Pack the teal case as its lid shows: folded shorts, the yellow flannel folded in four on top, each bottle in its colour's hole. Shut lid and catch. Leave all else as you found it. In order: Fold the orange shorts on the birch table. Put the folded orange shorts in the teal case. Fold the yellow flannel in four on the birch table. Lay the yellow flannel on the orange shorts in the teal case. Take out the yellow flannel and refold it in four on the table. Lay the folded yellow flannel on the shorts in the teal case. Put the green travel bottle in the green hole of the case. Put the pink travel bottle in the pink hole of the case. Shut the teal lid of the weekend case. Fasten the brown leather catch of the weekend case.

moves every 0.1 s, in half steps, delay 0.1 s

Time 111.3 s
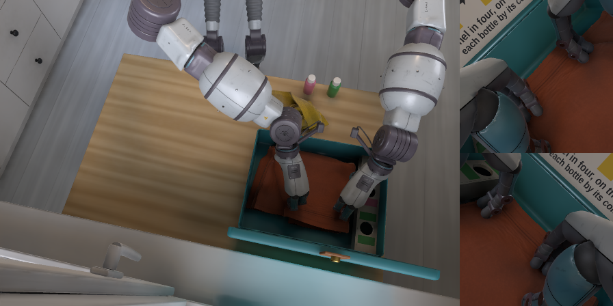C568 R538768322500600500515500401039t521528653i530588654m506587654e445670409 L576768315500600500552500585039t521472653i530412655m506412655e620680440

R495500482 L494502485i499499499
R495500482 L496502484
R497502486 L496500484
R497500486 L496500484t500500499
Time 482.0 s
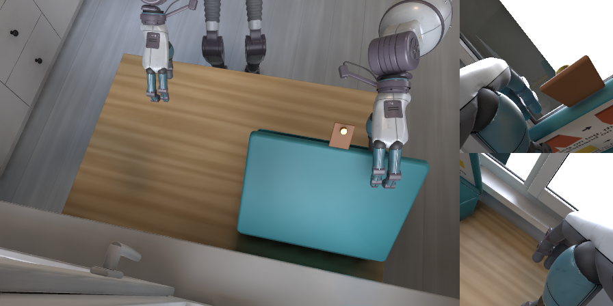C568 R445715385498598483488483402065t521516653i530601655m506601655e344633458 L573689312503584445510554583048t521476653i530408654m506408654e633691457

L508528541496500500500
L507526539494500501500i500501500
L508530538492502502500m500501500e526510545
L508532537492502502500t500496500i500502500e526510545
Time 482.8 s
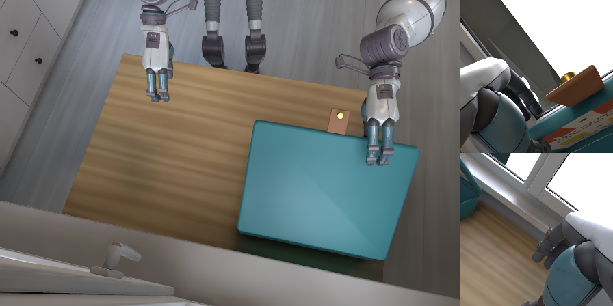C568 R445715385498598483488483402065t521516653i530601655m506601655e344633458 L576701327501577436509563577042t521472653i530410655m506409654e643698475

L507538532492500502500
L505538531490500503500t500501500
L506540529489500501500
L506542529489500501500
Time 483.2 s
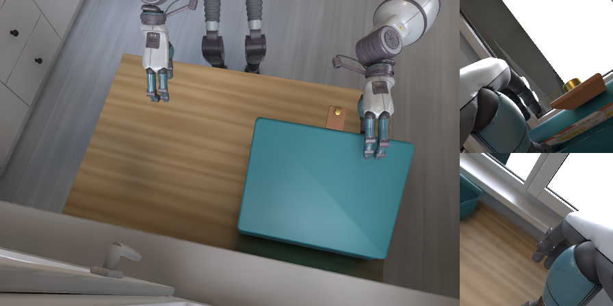C568 R445715385498598483488483402065t521516653i530601655m506601655e344633458 L577707333501573432508568573047t521476653i530409654m506409654e646702484

L507542526489500501500t500499500
L504542525489500501500t500498500
L503542523491500500500e499528534
L503536519494500501500t500497500
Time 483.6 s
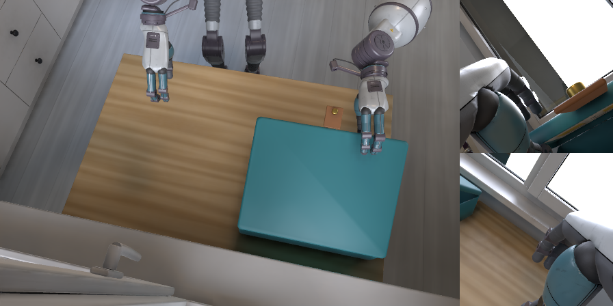C568 R445715385498598483488483402065t521516653i530601655m506601655e344633458 L578716339500567426508574567048t521477653i530409654m506408654e646709492

L503526514494500501500
L502514508
Lt500498500
L500498500
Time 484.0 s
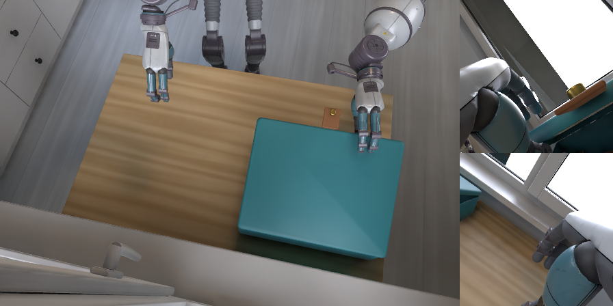C568 R445715385498598483488483402065t521516653i530601655m506601655e344633458 L579722342500564423507577563047t521476653i530409654m506408654e645714497

Lt500497500
hold
L501504502
L501510506
L501520511497500499500
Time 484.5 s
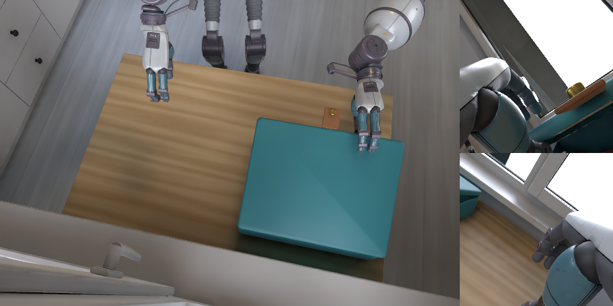C568 R445715385498598483488483402065t521516653i530601655m506601655e344633458 L579723342500563423507577563046t521475653i530409654m506408654e645714497

L502524513
L502528513
L502526513498500501500t500499500
L502530513
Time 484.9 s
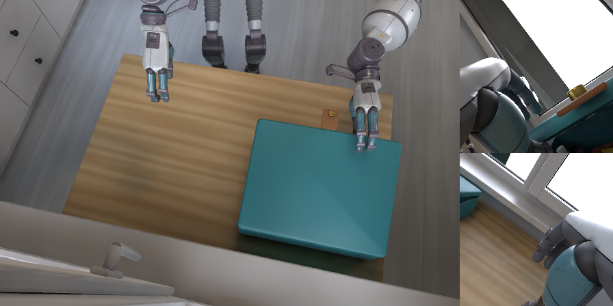C568 R445715385498598483488483402065t521516653i530601655m506601655e344633458 L579727345500562422507578562046t521475653i530409654m506408654e645717500

L502530513e497514517
L504528512e498510514
L504528512e498510514
L503522510e497510513
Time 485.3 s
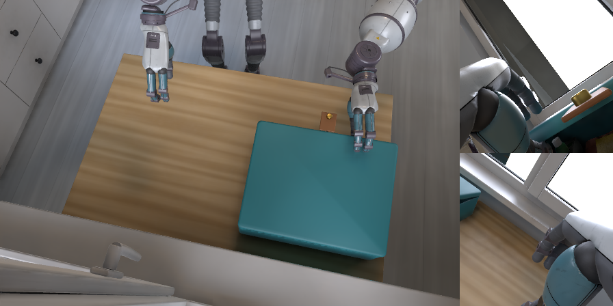C568 R445715385498598483488483402065t521516653i530601655m506601655e344633458 L580734347500562421507578562046t521475654i530409654m506408654e644721503

L501516506t500499499e497508508
L499508503e500504504
hold
Lt500499500
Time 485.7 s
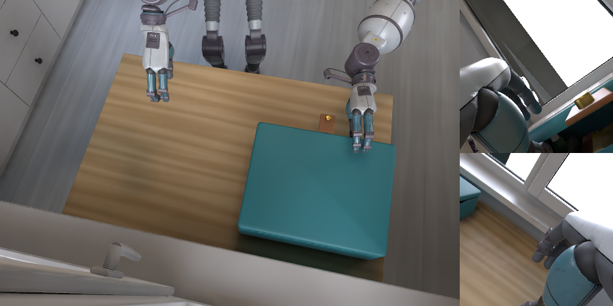C568 R445715385498598483488483402065t521516653i530601655m506601655e344633458 L580737348500562421507578562046t521475653i530409654m506408654e643723505

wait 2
L501500502
L501502502
L499506503
L499508503
L500508504498502501500t500498500
